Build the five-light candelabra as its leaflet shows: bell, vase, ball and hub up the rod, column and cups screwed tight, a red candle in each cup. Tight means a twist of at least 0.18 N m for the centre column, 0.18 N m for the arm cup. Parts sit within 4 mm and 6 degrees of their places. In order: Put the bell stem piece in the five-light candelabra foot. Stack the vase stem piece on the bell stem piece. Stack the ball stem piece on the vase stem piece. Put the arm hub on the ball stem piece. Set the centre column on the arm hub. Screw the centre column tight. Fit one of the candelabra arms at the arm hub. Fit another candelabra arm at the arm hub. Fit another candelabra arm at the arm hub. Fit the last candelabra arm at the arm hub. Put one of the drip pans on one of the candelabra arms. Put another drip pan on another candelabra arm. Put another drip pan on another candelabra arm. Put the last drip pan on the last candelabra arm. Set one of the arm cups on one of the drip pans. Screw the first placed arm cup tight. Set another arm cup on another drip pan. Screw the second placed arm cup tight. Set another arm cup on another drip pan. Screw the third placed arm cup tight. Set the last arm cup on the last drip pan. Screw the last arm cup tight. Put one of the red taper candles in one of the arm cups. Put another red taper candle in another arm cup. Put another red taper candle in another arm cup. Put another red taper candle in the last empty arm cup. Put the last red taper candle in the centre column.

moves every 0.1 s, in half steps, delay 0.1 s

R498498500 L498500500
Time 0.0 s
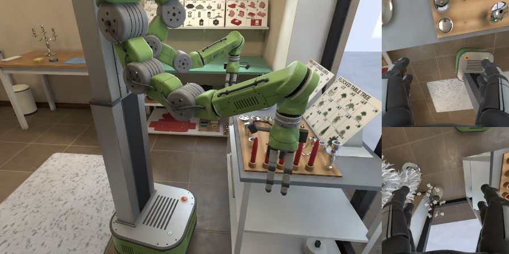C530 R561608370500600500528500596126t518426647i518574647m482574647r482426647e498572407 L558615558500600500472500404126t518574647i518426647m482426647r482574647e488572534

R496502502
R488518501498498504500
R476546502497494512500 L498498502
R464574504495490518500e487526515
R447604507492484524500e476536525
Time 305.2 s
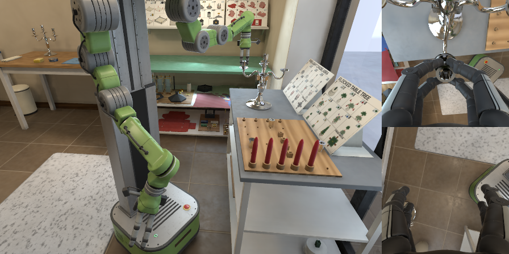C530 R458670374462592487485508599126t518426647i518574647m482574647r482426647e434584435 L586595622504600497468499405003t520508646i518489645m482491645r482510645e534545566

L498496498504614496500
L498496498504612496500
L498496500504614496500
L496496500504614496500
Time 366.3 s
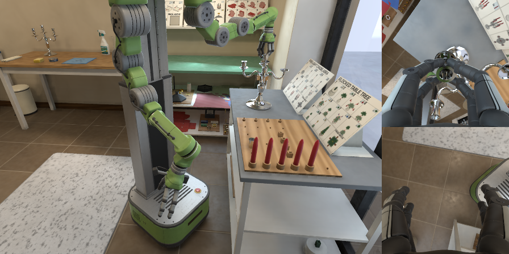C530 R475679409462592487485508599126t518426647i518574647m482574647r482426647e451595471 L625591645498600496564498423003t519510645i518491645m482490645r482511646e567539599

L496514500
L496520500
L496516498
hold
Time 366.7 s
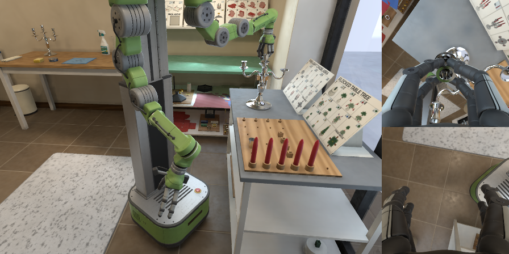C530 R475679409462592487485508599126t518426647i518574647m482574647r482426647e451595471 L625594645498600496564498423003t519510645i518491645m482490645r482511646e567541599

Lt499493497i500512495m500512495r500487495
Lt499491497i500514494m500514494r500485494
L496502498500502500500t499489495i500517492m500516492r500482492
L496502498500522500500
L496502498500546498500r500483492
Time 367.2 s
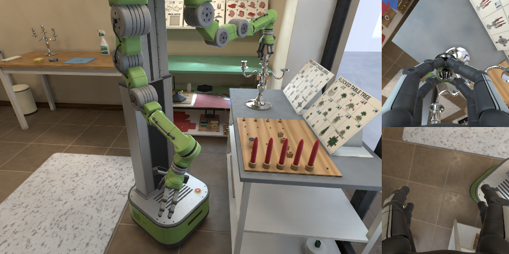C530 R475679409462592487485508599126t518426647i518574647m482574647r482426647e451595471 L625594645499600496563498422002t519509645i518491645m482490645r482510645e567541599

L496500498498576496500
L496500498498600496500
L496502498498612496500
L498502498498614494500
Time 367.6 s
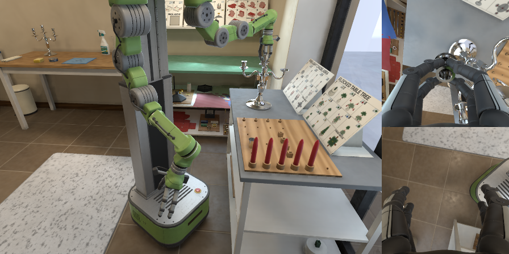C530 R475679409462592487485508599126t518426647i518574647m482574647r482426647e451595471 L625594645499600496509496400002t519508645i518491645m482490645r482510645e567543599

L498500498498614494500
L496500498498614496500
L496500498498614496500
L496502498498614496500
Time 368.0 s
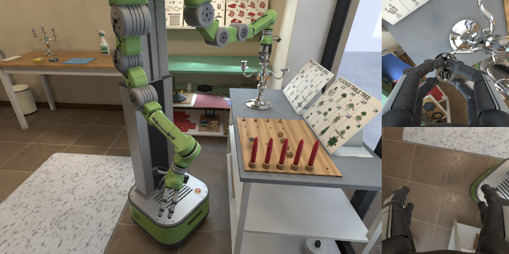C530 R475679409462592487485508599126t518426647i518574647m482574647r482426647e451595471 L625594645499600496433496425002t519508645i518491645m482490645r482510645e568546599

L496502498498614496500
L496500498498614496500
L496500498496614496500
L498502498496614496500
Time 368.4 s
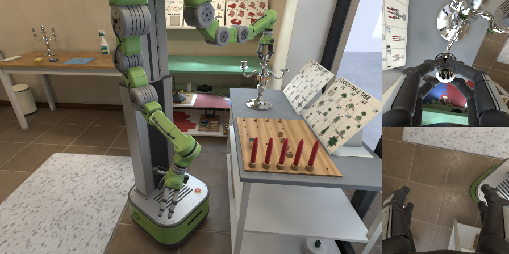C530 R475679409462592487485508599126t518426647i518574647m482574647r482426647e451595471 L625595645499600496400498498002t519508645i518491645m482490645r482510645e568549600

L498502498496614494500
L496500498498614494500
L496500498498614494500
L496500498498614496500
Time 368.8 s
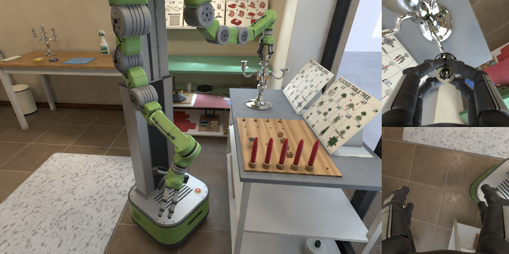C530 R475679409462592487485508599126t518426647i518574647m482574647r482426647e451595471 L625595645499600495431502572002t519508645i518491645m482490645r482510645e569551600

L496500498498614496500
L496500498498614496500
L496500498498612496500
L496500498498614496500
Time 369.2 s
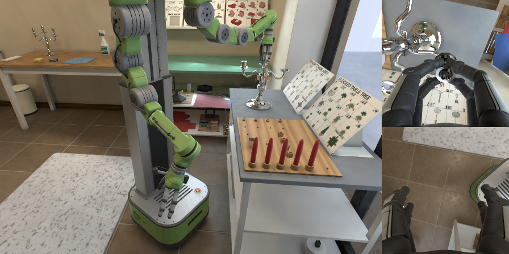C530 R475679409462592487485508599126t518426647i518574647m482574647r482426647e451595471 L625595645498600495505505600002t519508645i518491645m482490645r482510645e569553601

L498500498498614496500
L498500498498614496500t499491495m500515493
L496500498498614494500t499495497i500511495m500509496r500489495
L496500498498602496500t499505500i500499499m500498500r500501499
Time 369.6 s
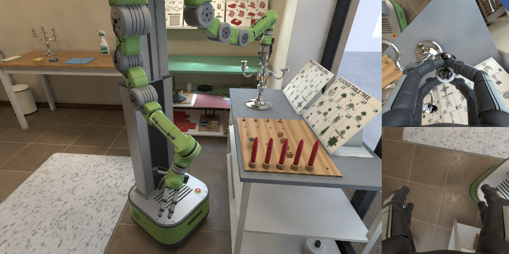C530 R475679409462592487485508599126t518426647i518574647m482574647r482426647e451595471 L625595645498600496576504564002t519508645i518491645m482490645r482510645e570554601

L496500500500546498500t499510501i500490501m500491501r500508501
L498500498500480500500t499511502i500489502m500489502r500509502
L496500498502428502500t499510502i500489502m500489502r500509502
L496496500502400504500t500504501i500494501m500494501r500505501
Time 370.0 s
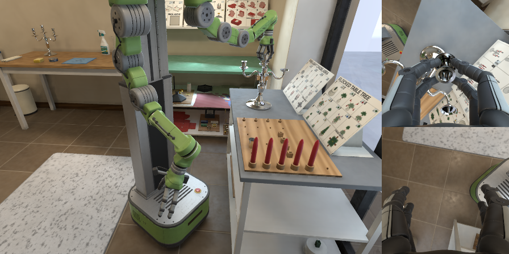C530 R475679409462592487485508599126t518426647i518574647m482574647r482426647e451595471 L625595645498600496587504549020t519519646i518482646m482482646r482518646e570555601

L496496500502388506500i500499500m500499500r500501500
L496494500502386506500t500499500
L496498500502388504500
L498498500502388504500
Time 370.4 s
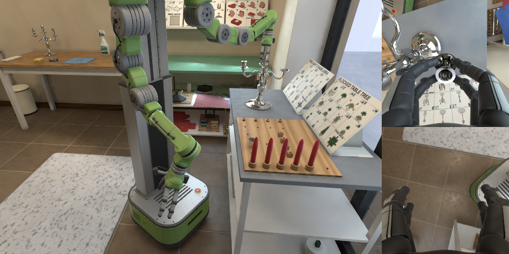C530 R475679409462592487485508599126t518426647i518574647m482574647r482426647e451595471 L625595645497600495525505597026t519521647i518479647m482479647r482520647e569553600

L496498500502386504500
L496496500502386504500
L496496500502386504500
L496496500502386504500
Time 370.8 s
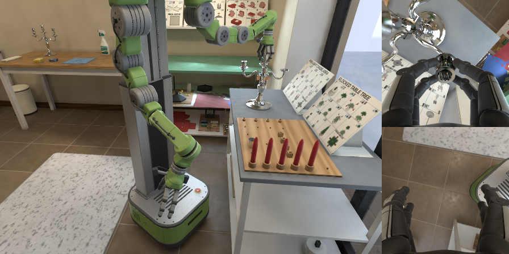C530 R475679409462592487485508599126t518426647i518574647m482574647r482426647e451595471 L625595645498600495446503584025t518520647i518480647m482479647r482520647e569550600

L496498500500388504500
L496498500500388504500
L498496500502386506500
L496496498502386506500
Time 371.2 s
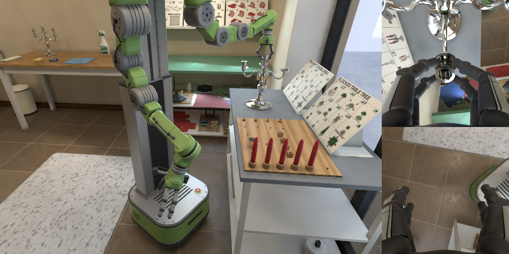C530 R475679409462592487485508599126t518426647i518574647m482574647r482426647e451595471 L625595645499600495402500518025t518520647i518480647m482480646r482520647e568546600

L496496498502388504500
L496498500502388504500
L496498500502386504500
L498496500502386504500
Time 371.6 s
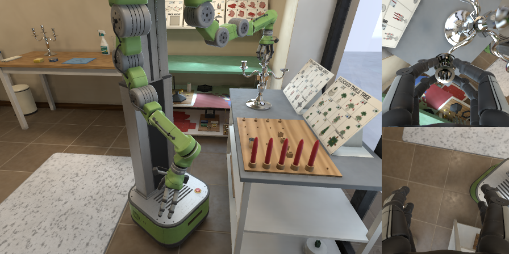C530 R475679409462592487485508599126t518426647i518574647m482574647r482426647e451595471 L625595645499600495419496441025t518520647i518480647m482480646r482520647e567540599

L496498500502386504500
L498496500502388504500
L498496500502388506500
L498496500502386506500t500497500i500503500m500503500r500497500
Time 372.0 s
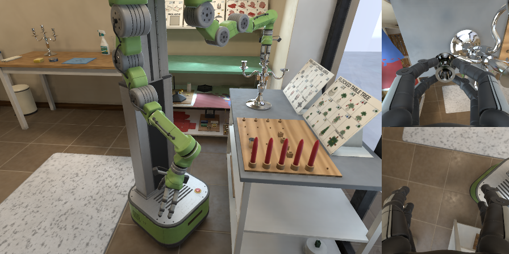C530 R475679409462592487485508599126t518426647i518574647m482574647r482426647e451595471 L625595645499600496488496401025t518520647i518480647m482480646r482520647e566534598

L496500498502386504500t500494500i500506500m500505500r500495500
L496498500502398502500r500495500
L496496500502456502500t500494500i500506500m500505500r500494500
L496498500500520500500t500494500i500506500m500505500r500494500
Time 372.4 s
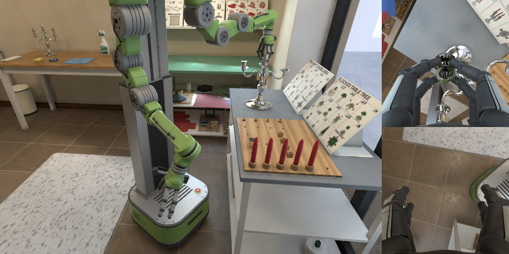C530 R475679409462592487485508599126t518426647i518574647m482574647r482426647e451595471 L625595645499600496558497419015t518515647i518485647m482484647r482516647e566533598

L498498498498572496500t500494500i500506500m500505500r500494500
L496498498498600496500t500499499i500502499m500501500r500498499
L496498500498612494500t500494497i500510496m500508497r500491496
L496498500498614494500t500489495i500517492m500515493r500484492
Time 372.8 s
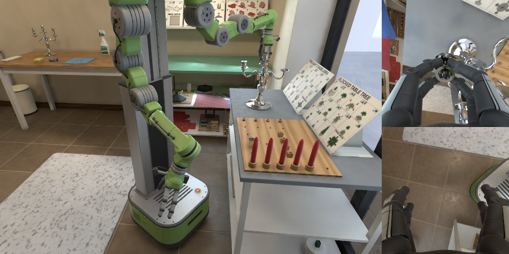C530 R475679409462592487485508599126t518426647i518574647m482574647r482426647e451595471 L625594645499600496509496400008t519511647i518487647m482487647r482513647e567536598

L496498500498614494500t500486494i500521490m500520491r500479490
L498498500498614496500
L496498500498612496500m500517492
L496496500498614494500
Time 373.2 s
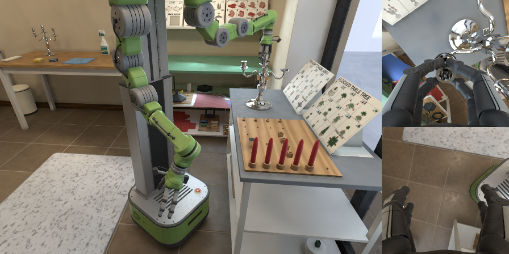C530 R475679409462592487485508599126t518426647i518574647m482574647r482426647e451595471 L625595645499600495433496426002t520508646i518491646m482491645r482510646e567540599

L496498500498614494500
L498496500498614494500
L498496500498612496500
L496496500498612496500
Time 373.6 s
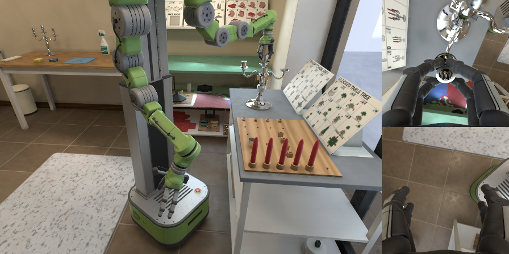C530 R475679409462592487485508599126t518426647i518574647m482574647r482426647e451595471 L625595645499600495400499498002t520508646i518490646m482491645r482510646e567544599

L496496500498614494500
L496496500498614494500
L496498500498614496500
L496496500498614496500
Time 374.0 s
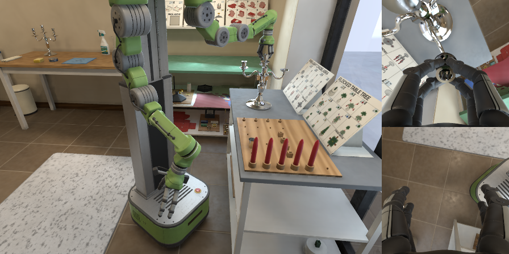C530 R475679409462592487485508599126t518426647i518574647m482574647r482426647e451595471 L625595645498600495430502572002t520508646i518490646m482491645r482510646e568547599

L496496500498614496500
L496496500498614496500
L496496500498612496500
L498496500496612494500
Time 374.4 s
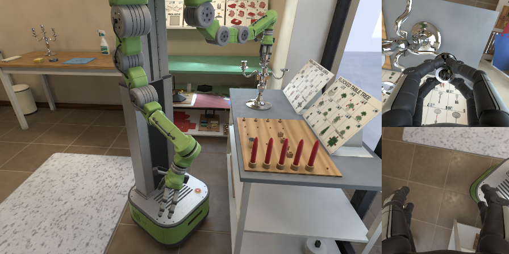C530 R475679409462592487485508599126t518426647i518574647m482574647r482426647e451595471 L625595645498600496506505600002t520508646i518490646m482491645r482510646e569550600

L496496500498614494500
L496496500498614494500r500482492
L496498500498614496500t499495496i500512494m500510495r500488494
L496498500498606496500t499505500i500499499m500498500r500501499
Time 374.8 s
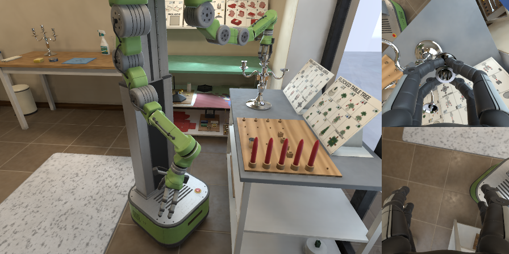C530 R475679409462592487485508599126t518426647i518574647m482574647r482426647e451595471 L625595645498600496576504564001t520508646i518490646m482491645r482510646e569552600

L496496500500568496500t499511501i500491500m500490501r500509501
L496496500500528498500t499512501i500489500m500489501r500510501
Lt499511501i500490500m500489501r500510501
Lt499504501i500494501r500505501
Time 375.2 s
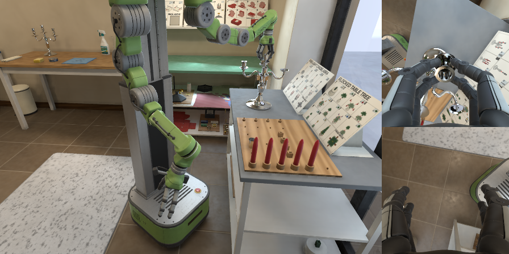C530 R475679409462592487485508599126t518426647i518574647m482574647r482426647e451595471 L625595645498600496596503528021t519519646i518482646m482482646r482518646e569553600

Li500499500m500499500r500501500
Lt500498500m500501500
L496498498i500502500
L496498496
hold
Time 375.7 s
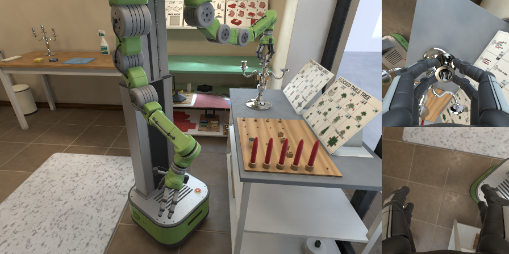C530 R475679409462592487485508599126t518426647i518574647m482574647r482426647e451595471 L625595645498600496596503528025t518520647i518479646m482479646r482520647e569553600

hold
hold
L496498500500478502500
L496498500500452502500
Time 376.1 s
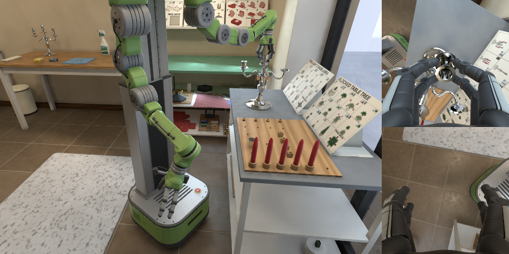C530 R475679409462592487485508599126t518426647i518574647m482574647r482426647e451595471 L625595645498600496595503530024t518520647i518480646m482480646r482520646e569554600

L496498500502422502500
L496498500502400504500
L498496500502388504500
L496496500502386504500
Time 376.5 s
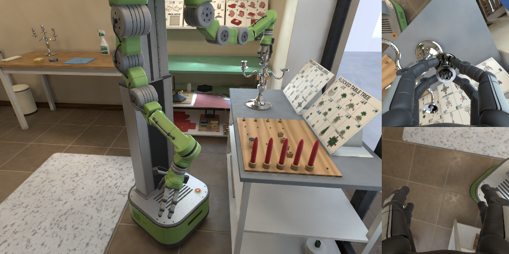C530 R475679409462592487485508599126t518426647i518574647m482574647r482426647e451595471 L625595645498600496562505578024t518520647i518480646m482480646r482520646e569552600

L496498500502386506500
L496498500502386506500e500486500
L498498498502386504500
L498498498502388504500
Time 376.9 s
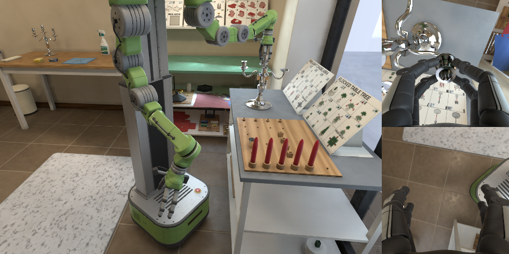C530 R475679409462592487485508599126t518426647i518574647m482574647r482426647e451595471 L625595645498600495484504599024t518520647i518480646m482480646r482520646e568548600

L496496500502388504500
L496496500502386504500
L496498500502386504500
L496498500500388504500e500484500
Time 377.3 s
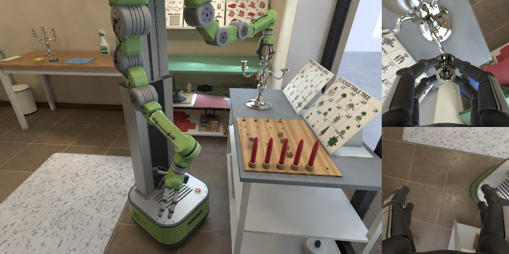C530 R475679409462592487485508599126t518426647i518574647m482574647r482426647e451595471 L625595645498600495417501556024t518520647i518480646m482480646r482520646e567544599

L496498500500388504500
L496498500502386506500e500488500
L496498500502386506500e502496500
L498498500502386504500e502502500
